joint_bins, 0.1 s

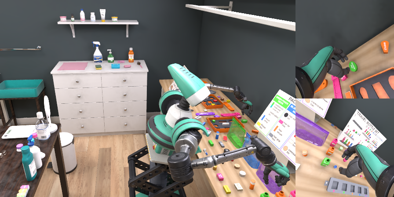R joints 90 122 -55 118 103 -69 9, 387 -503 201, -1 1 -100, 99 -14 -1, 35, tips 15 21 124, 24 72 126, 6 72 126, -10 40 66, -21 40 59. L joints 121 49 -109 70 86 -51 26, 724 329 81, 0 0 -100, -100 -2 0, 25, tips 15 -27 124, 24 -67 125, 7 -67 125, -10 -40 66, -22 -40 59. Torso joints 129. Base. Camera -268 -1211 953, 12 90 -42, 99 -12 2

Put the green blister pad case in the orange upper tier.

128 128 128 128 128 128 128 92 128 128 128 128 128 128 128 128 128 128 128 128 128 128 128 127 128 128 128 128 129 128 67 128 128 128 128 128 128 128 128 128 128 128 128 128 128 128 128 128 128 128
